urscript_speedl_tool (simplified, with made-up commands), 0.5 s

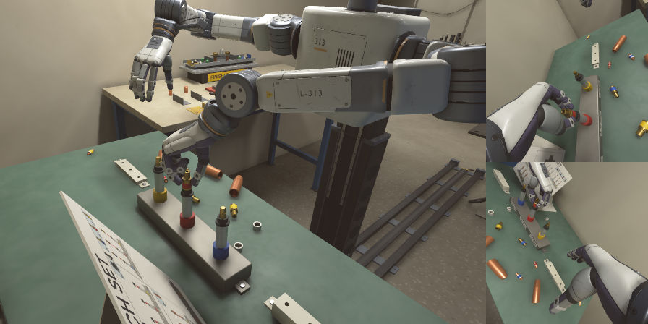R -208 271 868, 0 100 0, -32 0 -95, 96, tips 15 -12 123, 21 106 124, 4 106 125, -13 107 122, -28 104 102. L -86 350 559, 0 100 0, 96 0 -27, 14, tips 15 -32 125, 24 -61 126, 6 -63 125, -10 -40 66, -21 -39 60. Base. Camera 502, 3 48 88, 100 -7 0

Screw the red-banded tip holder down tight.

right: speedl(in_tool([0.000, 0.000, 0.000, 0.00, 0.00, 0.00]), a=5)
right: rq_move(0)
right: set_thumb([0.000, 0.000, 0.000])
right: set_index([0.000, 0.000, 0.000])
right: set_middle([0.000, 0.000, 0.000])
right: set_ring([0.000, 0.000, 0.000])
right: set_little([0.000, 0.000, 0.000])
left: speedl(in_tool([0.000, 0.000, 0.000, 0.00, 0.00, 0.00]), a=5)
left: rq_move(255)
left: set_thumb([0.005, -0.035, -0.014])
left: set_index([-0.004, 0.015, -0.008])
left: set_middle([-0.002, 0.020, -0.008])
left: set_ring([0.000, 0.000, -0.011])
left: set_little([0.002, -0.002, -0.011])
set_base([0.000, 0.000, 0.000])
